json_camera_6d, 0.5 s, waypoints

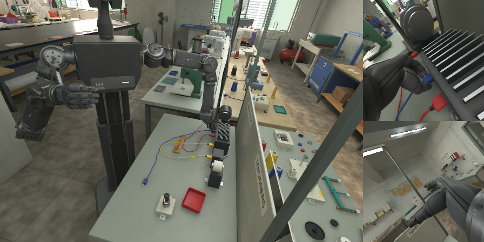R -236 -86 528, 97 -7 22, 23 24 -94, 81, tips 13 -10 103, 18 89 104, 3 90 105, -11 90 102, -24 88 86. L 217 62 1297, 15 85 51, -29 53 -80, 22, tips 13 -23 104, 18 -57 105, 3 -58 105, -10 -57 102, -24 -57 93. Base. Camera 798, 8 -83 -54
{"right": {"position": [-0.236, -0.086, 0.528], "rotation": [-0.011, -0.968, -0.252, 0.228, 0.243, -0.943], "gripper": 0.081, "thumb": [0.013, -0.010, 0.103], "index": [0.018, 0.089, 0.104], "middle": [0.003, 0.090, 0.105], "ring": [-0.011, 0.090, 0.102], "little": [-0.024, 0.088, 0.086]}, "left": {"position": [0.217, 0.062, 1.297], "rotation": [0.946, 0.032, -0.323, -0.290, 0.532, -0.796], "gripper": 0.022, "thumb": [0.013, -0.023, 0.104], "index": [0.018, -0.057, 0.105], "middle": [0.003, -0.058, 0.105], "ring": [-0.010, -0.057, 0.102], "little": [-0.024, -0.057, 0.093]}, "base": [0.000, 0.000, 0.000]}

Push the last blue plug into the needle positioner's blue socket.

{"right": {"position": [-0.236, -0.086, 0.528], "rotation": [-0.011, -0.968, -0.253, 0.228, 0.243, -0.943], "gripper": 0.081, "thumb": [0.013, -0.010, 0.103], "index": [0.018, 0.089, 0.104], "middle": [0.003, 0.090, 0.105], "ring": [-0.011, 0.090, 0.102], "little": [-0.024, 0.088, 0.086]}, "left": {"position": [0.194, 0.042, 1.278], "rotation": [0.946, 0.033, -0.322, -0.290, 0.532, -0.796], "gripper": 0.033, "thumb": [0.013, -0.017, 0.105], "index": [0.018, -0.063, 0.105], "middle": [0.003, -0.061, 0.105], "ring": [-0.010, -0.061, 0.102], "little": [-0.023, -0.064, 0.092]}, "base": [0.000, 0.000, -0.001]}
